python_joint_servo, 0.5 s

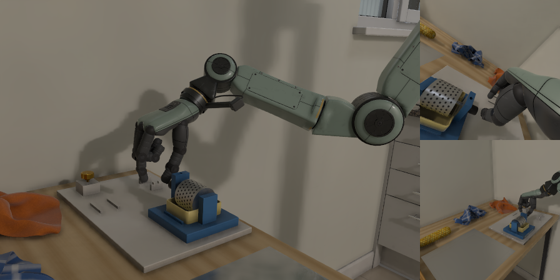R joints 39 21 88 34 -73 -41, 644 -281 84, 20 6 -98, 98 7 20, 16, tips 20 32 149, 20 81 150, 8 52 90, -13 48 79. Torso joints 682. Camera 941 472 378, -47 -84 -26, -88 48 5
arm.servo_j([0.677, 0.359, 1.539, 0.592, -1.280, -0.722])
arm.gripper.move(0.016)
arm.move_thumb(0.020, 0.032, 0.149)
arm.move_index(0.020, 0.081, 0.150)
arm.move_middle(0.008, 0.052, 0.090)
arm.move_ring(-0.013, 0.048, 0.079)
torso.move(0.682)

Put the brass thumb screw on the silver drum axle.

arm.servo_j([0.700, 0.426, 1.493, 0.600, -1.309, -0.727])
arm.move_thumb(0.019, 0.032, 0.149)
arm.move_index(0.020, 0.082, 0.150)
